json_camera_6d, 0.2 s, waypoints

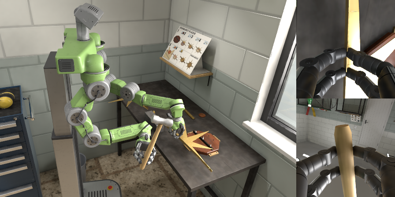R -16 300 1208, 3 48 -87, 97 20 14, 17, tips 19 -17 146, 18 16 146, -18 19 146, -18 -14 146. L 182 233 1565, 7 75 65, 82 -42 40, 0, tips 18 6 145, 18 -5 145, -18 -5 146, -18 6 146. Base. Camera 1864, 5 -88 -48
{"right": {"position": [-0.016, 0.300, 1.208], "rotation": [-0.241, 0.852, 0.465, 0.970, 0.198, 0.140], "gripper": 0.017, "thumb": [0.019, -0.017, 0.146], "index": [0.018, 0.016, 0.146], "middle": [-0.018, 0.019, 0.146], "ring": [-0.018, -0.014, 0.146]}, "left": {"position": [0.182, 0.233, 1.565], "rotation": [-0.572, -0.505, 0.646, 0.817, -0.420, 0.396], "gripper": 0.000, "thumb": [0.018, 0.006, 0.145], "index": [0.018, -0.005, 0.145], "middle": [-0.018, -0.005, 0.146], "ring": [-0.018, 0.006, 0.146]}, "base": [0.000, 0.000, 0.000]}

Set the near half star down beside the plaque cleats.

{"right": {"position": [-0.017, 0.299, 1.207], "rotation": [-0.224, 0.853, 0.471, 0.974, 0.183, 0.133], "gripper": 0.002, "thumb": [0.019, 0.018, 0.126], "index": [0.017, -0.027, 0.120], "middle": [-0.019, -0.031, 0.106], "ring": [-0.019, 0.026, 0.120]}, "left": {"position": [0.181, 0.231, 1.564], "rotation": [-0.574, -0.507, 0.643, 0.815, -0.427, 0.392], "gripper": 0.000, "thumb": [0.018, -0.027, 0.121], "index": [0.018, 0.036, 0.116], "middle": [-0.018, 0.038, 0.110], "ring": [-0.018, -0.038, 0.107]}, "base": [-0.001, 0.000, -0.001]}
